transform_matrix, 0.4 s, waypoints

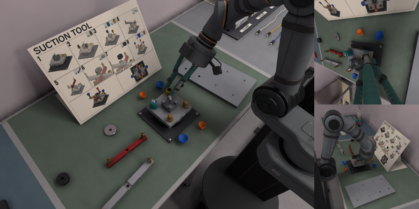R 165 -446 77, 53 -15 -84, -64 -72 -28, 27. Camera 550 -136 675, -41 -41 -82, -71 70 0
matrix: 0.561 -0.635 0.531 0.165 -0.678 -0.721 -0.146 -0.446 0.475 -0.278 -0.835 0.077; gripper: 0.027

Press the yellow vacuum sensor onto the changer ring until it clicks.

matrix: 0.561 -0.640 0.525 0.167 -0.679 -0.719 -0.150 -0.446 0.473 -0.273 -0.838 0.064; gripper: 0.000
